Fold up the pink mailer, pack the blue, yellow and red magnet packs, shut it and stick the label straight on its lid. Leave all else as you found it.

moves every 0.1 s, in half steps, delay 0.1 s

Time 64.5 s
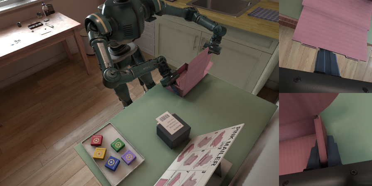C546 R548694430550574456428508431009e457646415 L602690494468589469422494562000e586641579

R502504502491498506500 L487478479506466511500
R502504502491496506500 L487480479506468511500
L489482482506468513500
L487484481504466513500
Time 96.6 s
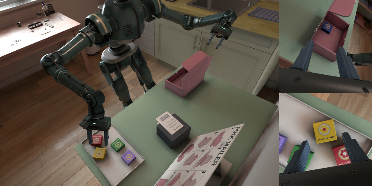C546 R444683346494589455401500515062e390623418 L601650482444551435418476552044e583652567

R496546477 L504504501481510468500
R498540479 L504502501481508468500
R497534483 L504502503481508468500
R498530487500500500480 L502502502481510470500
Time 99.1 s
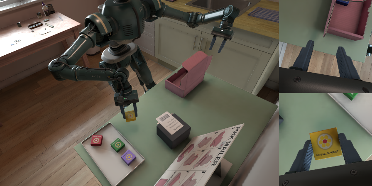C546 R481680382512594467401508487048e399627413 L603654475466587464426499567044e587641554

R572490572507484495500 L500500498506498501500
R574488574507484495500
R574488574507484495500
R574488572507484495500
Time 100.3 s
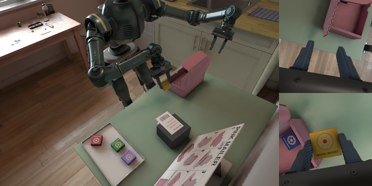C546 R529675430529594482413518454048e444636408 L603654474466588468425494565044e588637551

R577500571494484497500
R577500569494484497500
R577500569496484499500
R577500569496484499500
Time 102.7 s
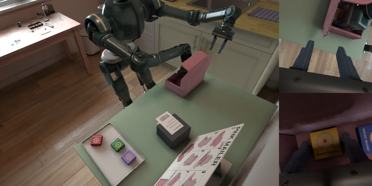C546 R574695456532589467427500431062e491641438 L603654474466588468425494565044e588637551

R500500500
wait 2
R485462518511500498500e488482477
R468424533519500495504
R457408535522500492500
R449418523521502494500
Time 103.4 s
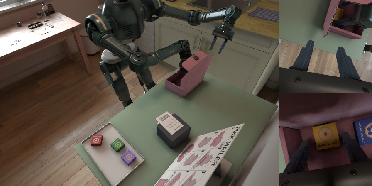C546 R571687459533590474428507431064e489638434 L603654474466588468425494565044e588637551

R435446490517506497500
R420476457510512500500e433498443
R413494440508514503500e421502443
R412500433508514503500e414504448
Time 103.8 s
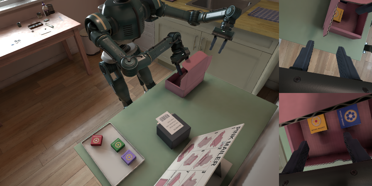C546 R560675459536592483426517435066e478636423 L603654474466588468425494565044e588637551

R412502433506514503500e411504453
R412500435506516503500e408502459
R414500436506516503500e406500467
R414500436506514503500e401496472
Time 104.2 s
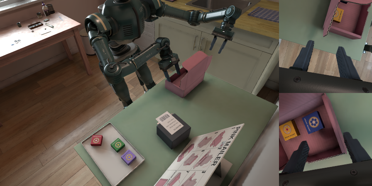C546 R541675445533593483419518444066e459637412 L603654474466588468425494565044e588637551

R414500436506514503500e398492478
R414500434506514503500
R416502436503514505500
R414504434501516504500
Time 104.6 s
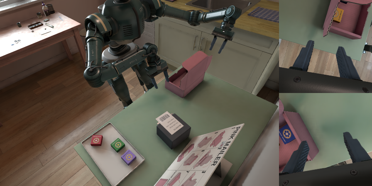C546 R520675429529594484413519455066e437636407 L603654474466588468425494565044e588637551

R416504434499516504500
R416506434497514504500
R416508434495514505500
R416510434495514505500
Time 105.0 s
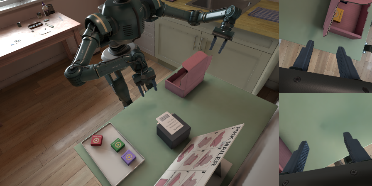C546 R502676414525595481408517465066e415632408 L603654474466588468425494565044e588637551

R416510434495516505500
R416510434493516507500
R417510432493514507500
R417510432493514505500
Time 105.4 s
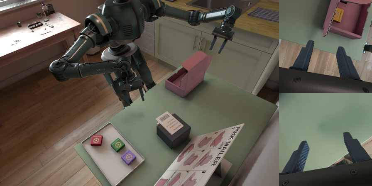C546 R486678402519595475404513474066e398627414 L603654474466588468425494565044e588637551

R417510432493516505500
R416510434493516507500
R416510434493514507500
R416510434493514505500
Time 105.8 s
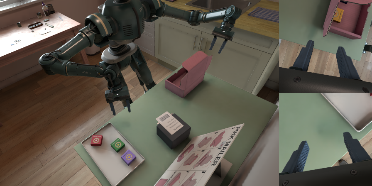C546 R466680385511594468401507486066e387622420 L603654474466588468425494565044e588637551

R416510434495516505500
R416510436495516505500
R416510434493514505500
R422508439493514505500
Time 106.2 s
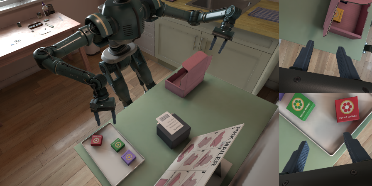C546 R448682371504593463400503497066e380617425 L603654474466588468425494565044e588637551

R452504463495508503500
hold
hold
R502500500
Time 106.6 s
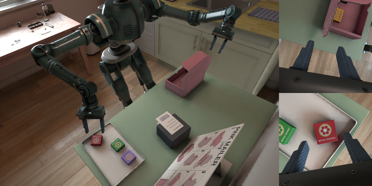C546 R437684362499592460400501503066e378615427 L603654474466588468425494565044e588637551

R500504498
R499520492
R499538486
R499544482
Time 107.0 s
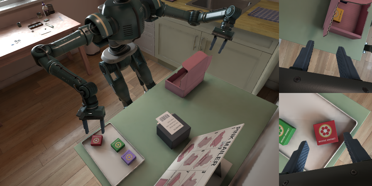C546 R437685361499591460400501503066e379616426 L603654474466588468425494565044e588637551

R499540484
R499532486
R500526488
R501516494
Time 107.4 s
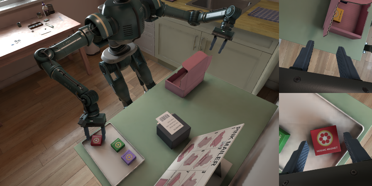C546 R437693358499592460400501503066e381619424 L603654474466588468425494565044e588637551

R500506498
hold
R500500500500500502480
hold
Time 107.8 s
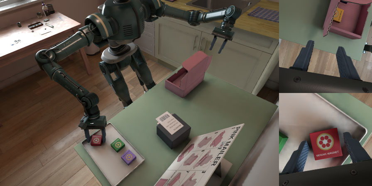C546 R437696357499592460400501503066e382620423 L603654474466588468425494565044e588637551

hold
hold
hold
hold
R508462522500498498500
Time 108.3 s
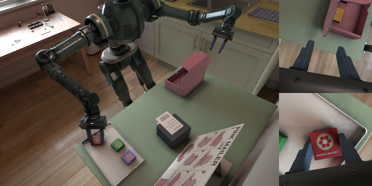C546 R437696357499591460400500503049e382620423 L603654474466588468425494565044e588637551

R522430547502496498500
R546436561505492497500
R569466565507488495500
R583484568509486496500
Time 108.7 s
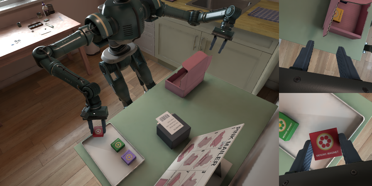C546 R442685365501592461400501499048e380617426 L603654474466588468425494565044e588637551

R585488568509484496500
R587486569509484496500e529518475
R586488566507484495500e536518472
R586488566507484495500e540516471
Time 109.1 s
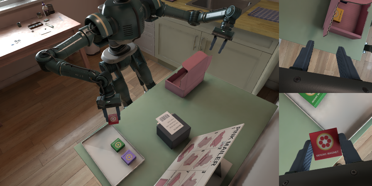C546 R460682380509594467401505488048e384620422 L603654474466588468425494565044e588637551

R585488568509484496500e546522470
R585488568509484494500
R585490568509484494500
R585488568509484496500
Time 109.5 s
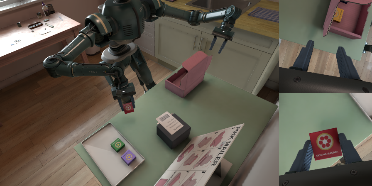C546 R478680395516595474403510477048e395625415 L603654474466588468425494565044e588637551

R585488568509484496500
R585488568507482493500
R585488568507482493500
R585488568507484495500
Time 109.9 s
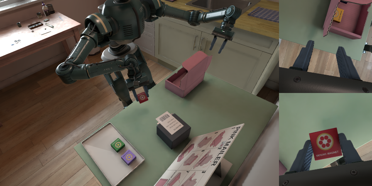C546 R497677410522596483407515466048e410631409 L603654474466588468425494565044e588637551

R585492568505484497500e594516488
R585496568501484496500e597508493
R583498568496486497500
R585500570496484497500
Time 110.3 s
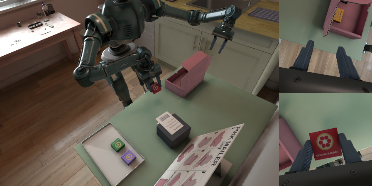C546 R515675425526596489413519455048e430634407 L603654474466588468425494565044e588637551

R584500572496484497500
R585500570494484497500
R583500570494484499500
R583500570494484499500
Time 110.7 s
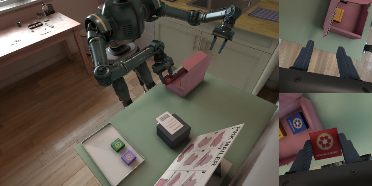C546 R531675439529595489418518446048e453637410 L603654474466588468425494565044e588637551

R585500570494484497500e592492541
R585500570494484497500
R578500565494486497500
R548500539
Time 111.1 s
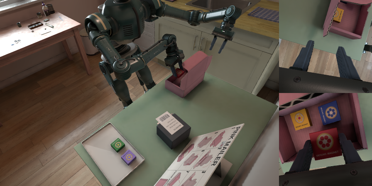C546 R551675456531594488426516435048e474636420 L603654474466588468425494565044e588637551

R516500513
R500500500500498498500
hold
R500500498
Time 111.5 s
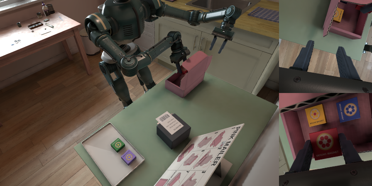C546 R557675461532594488429516432048e480636424 L603654474466588468425494565044e588637551

R500506498
R503532496489502502500
R503562494477502506500
R505572497475500506500
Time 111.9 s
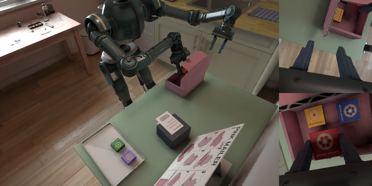C546 R558678461532594485429514431048e480637425 L603654474466588468425494565044e588637551

R503568496479500504500e516516521
R503554496e513512517
R502538498496500501500
R500522498
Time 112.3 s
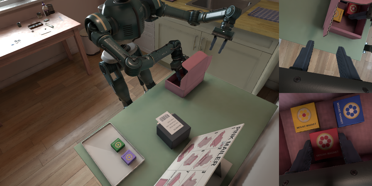C546 R559692460529591471428501431048e484640429 L603654474466588468425494565044e588637551

R500510500500500500514
R500504500
hold
hold
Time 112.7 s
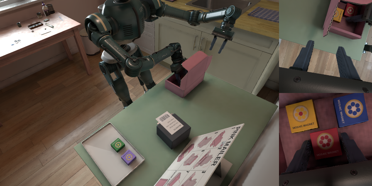C546 R559696460529591471428501431062e484642430 L603654474466588468425494565044e588637551

hold
hold
R498454502511500498500
R493412503523498496500
R485402495523492494500
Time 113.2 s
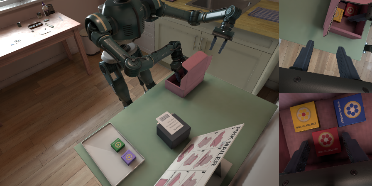C546 R559689460530592476428505431062e483641429 L603654474466588468425494565044e588637551

R474418487519482493500
R464446475509472496500e445476454
R457476466501466496500
R454490461496464497500
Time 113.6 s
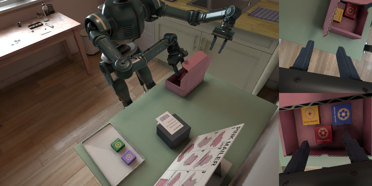C546 R553675458535593490438516423062e474635419 L603654474466588468425494565044e588637551

R453492459496464497500
R455490459495462495500
R455492459495462495500
R453492459494464497500
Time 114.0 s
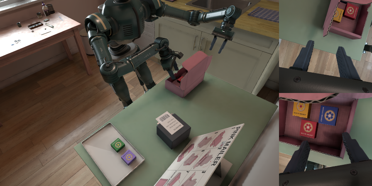C546 R542672448541591499465514407062e458634411 L603654474466588468425494565044e588637551

R455490459496464497500
R456490462497462495500
R458490460495462495482
R469488460494462497500
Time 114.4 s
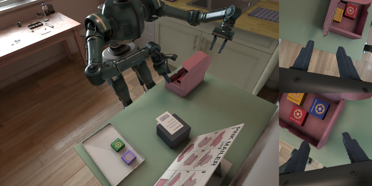C546 R533670440543590506489512401062e442632407 L603654474466588468425494565044e588637551

R479484458494462497500
R494480456495462495500
R506476456495464495500
R518472457494464497500
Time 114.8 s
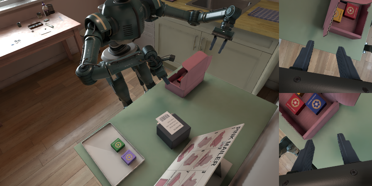C546 R529666430543589516521507402044e433630406 L603654474466588468425494565044e588637551

R526468456494462497500e529480497
R528468456495462495500
R528468456495462495500
R528468456495462495500
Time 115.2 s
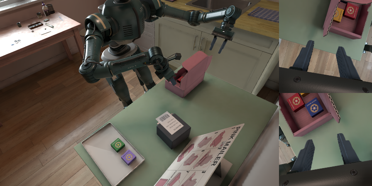C546 R533660421541588523544503410044e437627406 L603654474466588468425494565044e588637551

R528472460495466495500
R517482475496478497500
hold
R500500500
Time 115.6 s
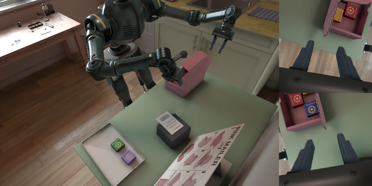C546 R539654413537588530564499423044e446625406 L603654474466588468425494565044e588637551

hold
R504502503 L498502498
R516514513502500500500 L485514483496502497500
R530528524502500502500 L472526466493504493500
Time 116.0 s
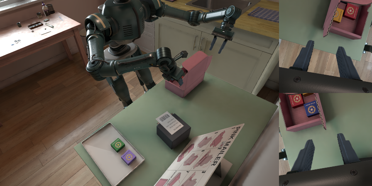C546 R539654414537588529564499423044e446625406 L602654474466588468425495566044e588637551

R537534529502500502500 L465534459493504493500
R537530529 L466532461
R521518518 L478520478
L493506493
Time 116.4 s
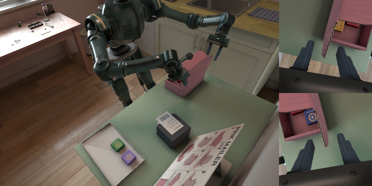C546 R547661420536588531564500423044e453627408 L595661466468588465426500567044e586642549

R500502500
R500500500500500500460 L500500500500500500460
R500500500500500500460 L500500500500500500460
R500500500500500500460 L500500500500500500460
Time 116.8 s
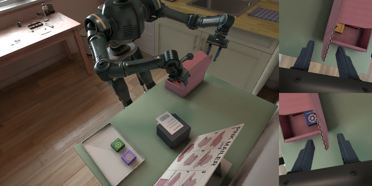C546 R547661420536588531564500423044e454628409 L595661465468588465426500567042e586642548

R500500500500500500465 L500500500500500500467
hold
hold
hold
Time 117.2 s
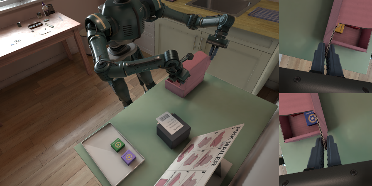C546 R547661420536588531564500423004e454628409 L595661465469588465426500567003e586642548

hold
hold
hold
R497500504496516497500 L497500504496484499500
R496500509495532495500 L494500509494470497500
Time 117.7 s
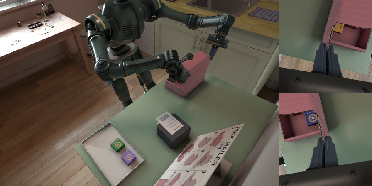C546 R547661420537588530563500423002e454628409 L595661465469588465425500566002e586642548

R494502513495536493500e465496492 L492500511493464495500
R496502513495536495500 L490500510492464497500
R496502513495536495500 L490502508492464499500
R498504514495536493500 L491502506492464499500
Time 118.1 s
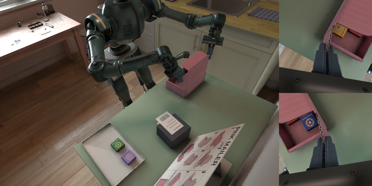C546 R546661423547587515540494409002e447627407 L593662468483587454410506544002e586646557

R498504514497536493500 L491502506492464497500
R499504514497536493500 L489502506492464499500
R499504514497536493500 L489502506490464498500
R501504514497536493500 L489502504490464498500
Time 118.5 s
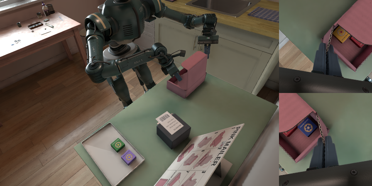C546 R545662426554584500514491401002e444628407 L591662469498584446402509518002e584649565

R501504514497536493500 L489502502490464498500
R501506514497536491500 L489504502490466500500e495508515
R503506515497536491500 L489504502490466500500
R505506515497536491500 L490504500488464500500
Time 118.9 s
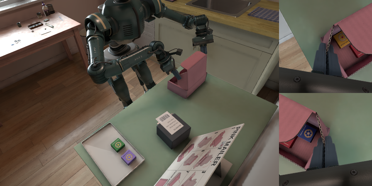C546 R545663429558580486490490401002e446630407 L589663470513581443401511494002e583652569

R506506513499534492500e529506507 L490504500488466500500
R504506513499534492500 L490504498490466500500
R506506513499534492500 L488504498487466502500
R508506514500536490500 L490506498487466502500
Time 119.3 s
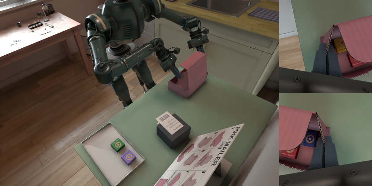C546 R546664432558576470463492407002e451632409 L587664470529576442406510467002e581655568

R508506514500534490500 L491506496487468502500
R508506512500534490500 L491504496487468502500
R510506512500534488500 L491506494487466502500
R510506512500534488500 L493506495485466503500
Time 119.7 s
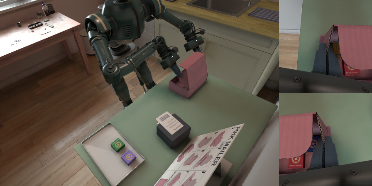C546 R548664434555571456440497420002e460637413 L585665470543571444418505443002e578661565

R510508512498530487500 L493506495484470501500
R508510512495526485500e533514522 L492510499482474497500
R502516511485514481500e518514515 L493514503480486488500
R498522512475504479500e504518509 L496522509475498479500
